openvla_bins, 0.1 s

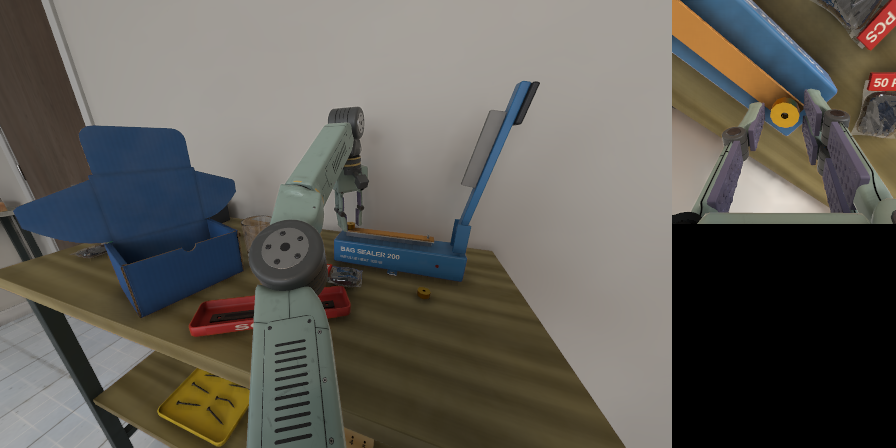R 40 -9 622, 7 90 43, -93 21 -30, 36. Base. Camera 1386, 0 -94 -35

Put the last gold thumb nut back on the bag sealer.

128 125 126 130 126 127 77 128 128 128
